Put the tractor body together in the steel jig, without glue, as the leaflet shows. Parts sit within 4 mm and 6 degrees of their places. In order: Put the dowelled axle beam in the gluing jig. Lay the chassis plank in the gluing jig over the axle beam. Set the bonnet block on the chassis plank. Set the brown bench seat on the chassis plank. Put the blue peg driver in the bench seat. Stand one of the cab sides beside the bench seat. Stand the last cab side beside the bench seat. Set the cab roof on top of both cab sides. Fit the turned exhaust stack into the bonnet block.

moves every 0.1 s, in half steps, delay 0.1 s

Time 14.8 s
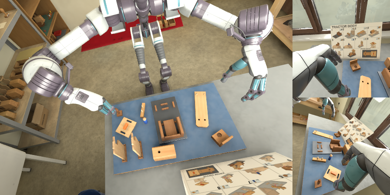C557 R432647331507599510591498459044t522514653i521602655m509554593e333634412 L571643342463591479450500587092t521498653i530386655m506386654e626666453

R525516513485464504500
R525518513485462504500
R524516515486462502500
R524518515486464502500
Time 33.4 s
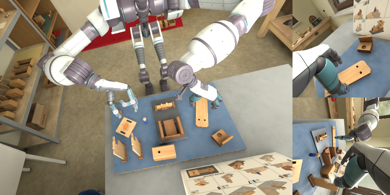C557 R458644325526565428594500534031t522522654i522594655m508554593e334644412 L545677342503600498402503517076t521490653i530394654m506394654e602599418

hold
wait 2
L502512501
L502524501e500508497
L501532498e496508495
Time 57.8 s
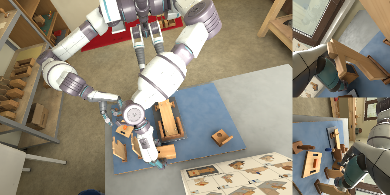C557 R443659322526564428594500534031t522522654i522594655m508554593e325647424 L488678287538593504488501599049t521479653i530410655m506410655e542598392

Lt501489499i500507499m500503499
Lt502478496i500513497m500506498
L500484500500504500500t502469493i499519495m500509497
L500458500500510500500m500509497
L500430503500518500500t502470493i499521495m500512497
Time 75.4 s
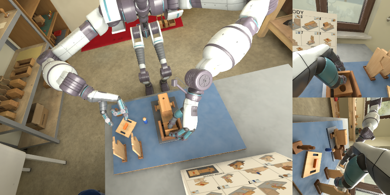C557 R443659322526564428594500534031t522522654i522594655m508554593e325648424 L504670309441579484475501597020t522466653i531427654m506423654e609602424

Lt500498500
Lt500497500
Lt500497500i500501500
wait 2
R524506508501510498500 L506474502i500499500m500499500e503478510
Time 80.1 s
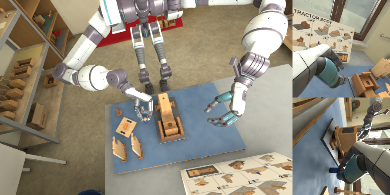C557 R471680332500564423599490492001t521542653i524572655m508554586e341667412 L545658320424564488484500599023t521464653i530420655m506420655e633614455

Rm500500496
hold
Rm500500496
hold
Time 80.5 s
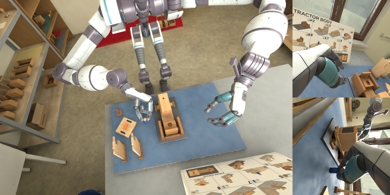C557 R471680331500564423599490492001t521542653i524572655m508554582e341667412 L544658320424564488484500599023t521464653i530420655m506420655e633614455

R500488500t502510497m500501498
R500466500500498500500
R501440498500496500500e498462486
R504424498500494500500
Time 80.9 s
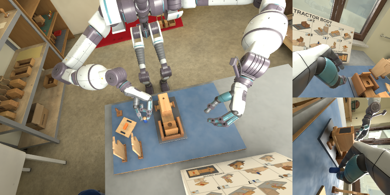C557 R471676331501564423599490493000t522542653i525571655m508555579e341666412 L544658320424564488484500599023t521464653i530420655m506420655e633614455

R518422493500492500500
R537430487502488501500
R557442480502486501500
R573458475500484500500
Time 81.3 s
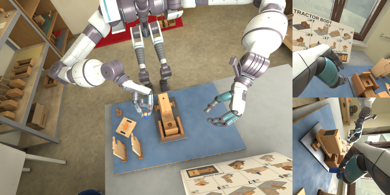C557 R476661330506564424600491500000t522542653i525572655m508555579e343658406 L544658320424564488484500599023t521464653i530420655m506420655e633614455

R584478470500484500500
R588492468500484500500
R584500470500484500500e565498456
R572502477500488497500
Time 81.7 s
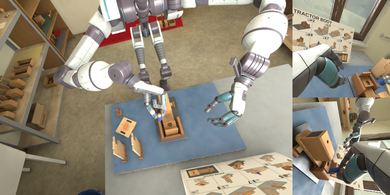C557 R494657324514565425599491511000t522542653i525572655m508555579e357656395 L545658320424564488484500599023t521464653i530420655m506420655e633614455

R548508483500492497500
R520522493
R503524500
R499518502
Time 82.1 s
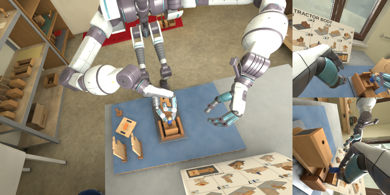C557 R502660321518565426598491516000t522542653i525572655m508555579e365657390 L545659320424564488484500599023t521464653i530420655m506420655e633613455

R499510502
hold
hold
hold
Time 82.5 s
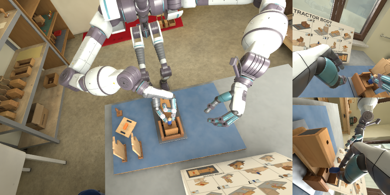C557 R502661321518564426598490516001t522542653i525572655m508555579e365659391 L545658320424564488484500599023t521464653i530420655m506420655e633613455

R498504496498500499500
R498508496496500495500
R498512496
R498510499
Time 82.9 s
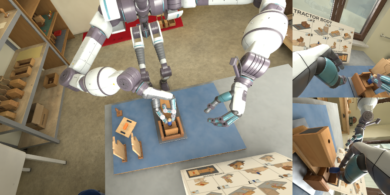C557 R502663321520563425598488516001t522542653i525572655m508555579e364660392 L545658320424564488484500599023t521464653i530420655m506420655e633613455

R500512500
R502514501
R500516500
R500514500
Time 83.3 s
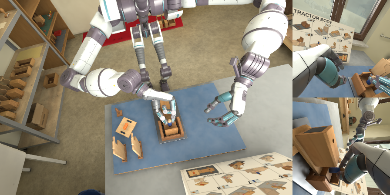C557 R502665320520563425598488516001t522542653i525572655m508555579e364662392 L545658320424564488484500599023t521464653i530420655m506420655e633613455

R500510500
hold
hold
Rt501504499i501495498
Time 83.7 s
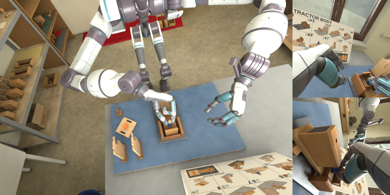C557 R502667320520563425598488516001t522542653i525572655m508555579e364663393 L544658320424564488484500599023t521464653i530420655m506420655e633613455

Rt500501500i500499500
Rt500499500i500501500
hold
Rt500499500i500501500
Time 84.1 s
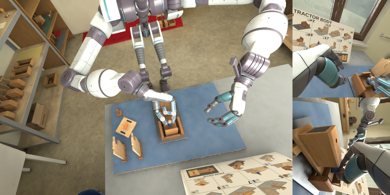C557 R502667321520563425598488516002t522541653i524573656m508555579e364663393 L544658320424564488484500599023t521464653i530420655m506420655e633613455

Rt500499500
Rt500495500i499505500m500500501
Rt500491500i498511499m500498504
Rt500490500i498511499m500499509
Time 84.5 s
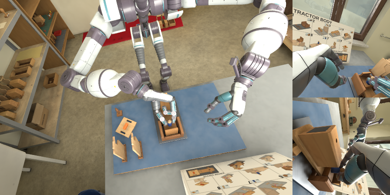C557 R502667320520563425598488516007t521538653i524576655m508555580e364663393 L544658320424564488484500599023t521464653i530420655m506420655e633613455

Rt500495500i499507500m500499507
Rt500499500i500502500
Rm500500503
hold
Rm500500503
Rm500500503
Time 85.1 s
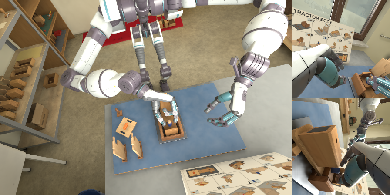C557 R502667320520563425598488516017t521531653i523585655m509553589e364663393 L544658320424564488484500599023t521464653i530420655m506420655e633613455

hold
Rm500501502
R500496500m500501502
R500476500
R500452500m500501501
R500438500
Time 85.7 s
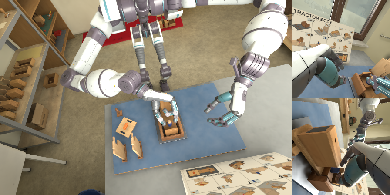C557 R502665320520563425598488516017t521531653i523585655m509554593e364662393 L544658320424564488484500599023t521464653i530420655m506420655e633614455

R500442500
R500464500
R500486500
hold
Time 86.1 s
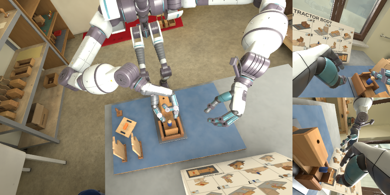C557 R502654320520563425598488516018t521531653i523585655m509554593e365657390 L545658320424564488484500599023t521464653i530420655m506420655e633613455

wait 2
Rt500499500i500502501m500500501
Rt500490502i500513502m499501513
Rt500474502i502526502m498512538
Rt500463500i502536499m497547556
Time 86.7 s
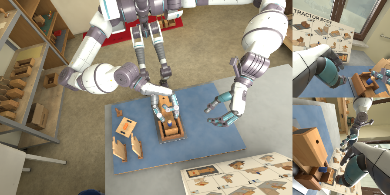C557 R502654320520563425598488516026t521526655i523592656m508554601e365657390 L544658320424564488484500599023t521464653i530420655m506420655e633613455

Rt500465497i506531497m498572546
Rt500478496i506519496m499563523
hold
Rm500512499
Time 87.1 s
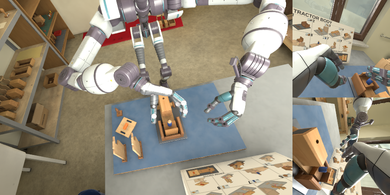C557 R502654320520563425598488516116t521488653i529626655m506624655e365657390 L545658320424564488484500599023t521464653i530420655m506420655e633613455

hold
hold
R497474498t500506501i500502499m500497500e499478494
R490448493500498503500t500510501i500498499m500494500
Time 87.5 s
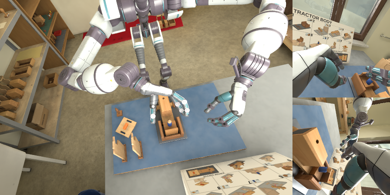C557 R502654320520563425598488516119t521487652i530624655m506630654e365657390 L544658320424564488484500599023t521464653i530420655m506420655e633613455

R468434476502498504500t500512501i500495499m500490500
R441444459502498507500t500512500i500493499m500489500
R420460443502500507500t500511500i500492499m500489500
R412474437502500507500t500511500i500491500m500489500
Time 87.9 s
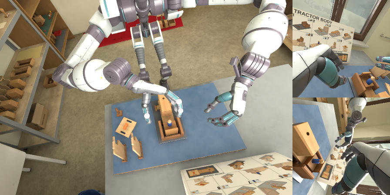C557 R494642315518564425598492517096t522501653i530617655m506619654e363649389 L545658320424564488484500599023t521464653i530420655m506420655e633614455

R411484436502500507500t500511500i500490500m500489500
R411486436502500507500t500511500i500490500m500489500e472478514
R412488437502500507500t500511500i500489500m500489500e476480512
R415494440502500507500t500510500i500489500m500489500e484484508
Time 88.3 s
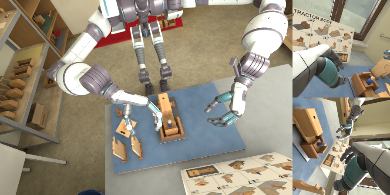C557 R475639302516566426598496517070t521515653i530605655m506605654e356644392 L545658320424564488484500599023t521464653i530420655m506420655e633614455

R436514455501500506500t500509500i500489500m500489500e486498509
R461536471501500506500t500508500i500489500m500489500
R485542486t500499500i500499500m500499500
R496528495t500503500i500497500m500499500
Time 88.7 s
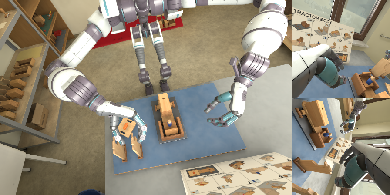C557 R464643294514567427598499518046t521525653i530591655m506592654e353643394 L544658320424564488484500599023t521464653i530420655m506420655e633614455

R500514500t500499500i500498500m500498500
Rt500504500i500496500m500495500
Rt500501500i500499500m501500500
Rt500505500i500497500m501500500
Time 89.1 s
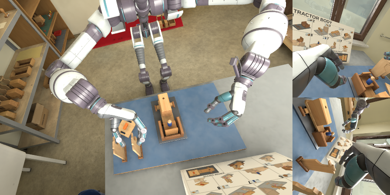C557 R464645293513567427598500518043t521526653i530589655m506590654e353645395 L544658320424564488484500599023t521464653i530420655m506420655e633614455

Rt500501500i500499500m500499500
R500512503t500504500i500496500m499495500
R499530504t500504500i500495500
R499548504498502499500i500495500m500495500
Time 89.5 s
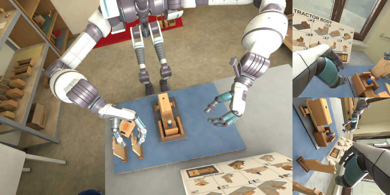C557 R464647294513567427598500518038t522529653i530586655m506588654e353645395 L545658320424564488484500599023t521464653i530420655m506420655e633614455

R499552502t500504500i500495500m500495500
R499548502t500504500i500495500m500495500
R500534500t500504500i500495500m500495500
R500522500t500504500i500495500m500495500
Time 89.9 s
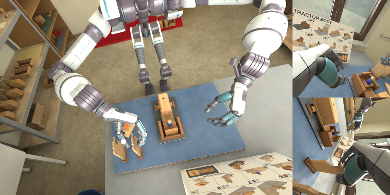C557 R464656294513567427599499517027t522534653i530580655m506582654e351650397 L544658320424564488484500599023t521464653i530420655m506420655e633614455

R500510500t500504500i500495500m500495500
Rt500505500i500495500m500495500
Rt499505500i500494500m500495500
Rt499505500i500494500m500495500
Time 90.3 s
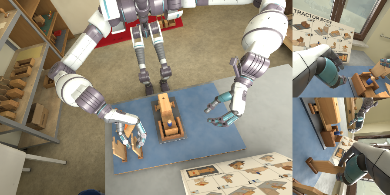C557 R464658294513567427599499517016t522539653i529574655m506576654e351652398 L544658320424564488484500599023t521464653i530420655m506420655e633614455

Rt500505500i500494500m500495500
Rt500505500i500494500m500495500
Rt500503500i500496500m500495500
Rt500500499i500499499m500495500
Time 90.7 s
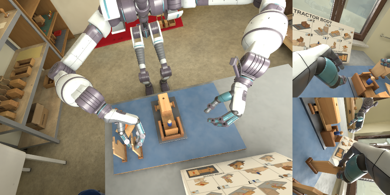C557 R464658294513567427599499517006t521543654i530568656m506570655e351652398 L545658320424564488484500599023t521464653i530420655m506420655e633614455

Rt500503499i500496499m500499500
Rt501508498i500494498m500500499
R500498500t501512497i500492498m500500499
R500484500t501513496i500492497m500498498e500486497
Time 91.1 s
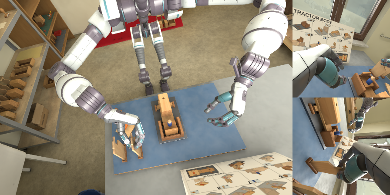C557 R464658294513567427599499517004t521543654i530567655m506569655e351652398 L544658320424564488484500599023t521464653i530420655m506420655e633614455

R502468501t501512497
R510454507i499491497
R522450517
R545446531
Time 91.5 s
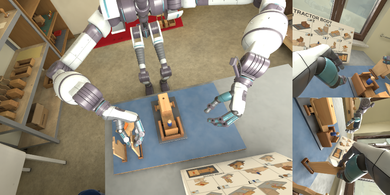C557 R465652295513567427599499517004t521544654i530567655m505569654e351649397 L544658320424564488484500599023t521464653i530420655m506420655e633614455

R562442541
R573442549e533472472
R576442552e533466472
R575444550
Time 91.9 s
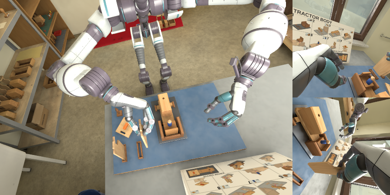C557 R477640303513567427599499517004t521544654i529567656m505569654e356644393 L545658320424564488484500599023t521464653i530420655m506420655e633614455

R573444549501500498500
R562450544
R551462535
R530490520
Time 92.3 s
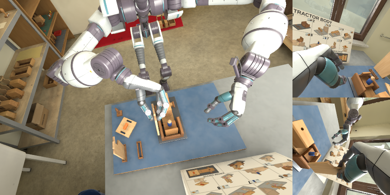C557 R491630313513567427599499516004t521544654i529567656m505569654e364638387 L545658320424564488484500599023t521464653i530420655m506420655e633614455

R511514508 L500500500
R500522500
R498516499
hold
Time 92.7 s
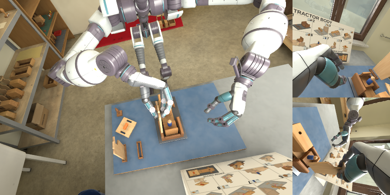C557 R493632314513567427599499516004t521544654i529567656m505569654e366638386 L544659320424564488484500599023t521464653i530420655m506420655e633614455

hold
hold
hold
R498506493508500499500
R496516489515500496500
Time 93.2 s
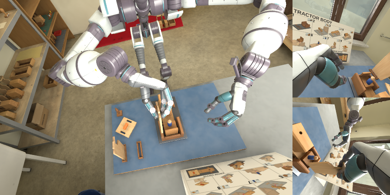C557 R494632315513567427599499517004t521544654i529567656m505569654e366639386 L545658320424564488484500599023t521464653i530420655m506420655e633614455

R499524484518500496500
R504528485514500498500
R509524492509500502500
R510520497
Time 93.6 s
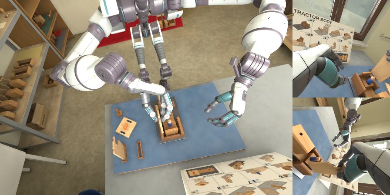C557 R493637312515574434599495516004t521544654i529567656m505569654e368641385 L545658320424564488484500599023t521464653i530420655m506420655e633614455

R507518500
R503520500e496502502
R500524500
R500524500500500503500
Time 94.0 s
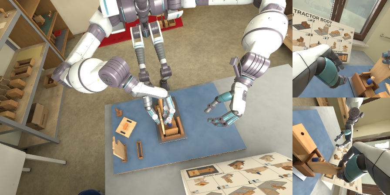C557 R495641312514575435599496516004t521544654i529567656m505569654e369642385 L545658320424564488484500599023t521464653i530420655m506420655e634614455

R503524502499502504500
R505518504
R502516504498502503500
R498516503496502502500
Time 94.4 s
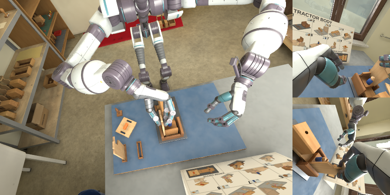C557 R495646312512575435599498515004t521544654i529567656m505569654e368643385 L545658320424564488484500599023t521464653i530420655m506420655e633614455

R498520506494500501500
R498524509494500498500
R497526510492498497500
R497526510491498496500
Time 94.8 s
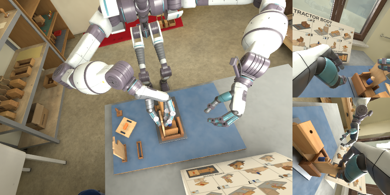C557 R495649313511573432599499515004t521544654i529567656m505569654e367645386 L545658320424564488484500599023t521464653i530420655m506420655e633614455

R497524508492498497500
R498524503
R499518502
R500514500
